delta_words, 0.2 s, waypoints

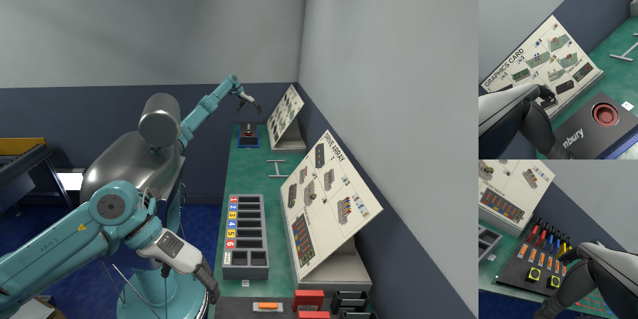R -114 460 286, 0 100 0, 93 0 -38, 96, tips 15 -12 123, 21 106 124, 4 106 125. L 41 528 1435, -3 100 -3, -100 -3 3, 96, tips 15 24 116, 21 -118 117, 4 -119 118. Base. Camera 701, -1 52 86, 100 3 0

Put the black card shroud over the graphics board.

done
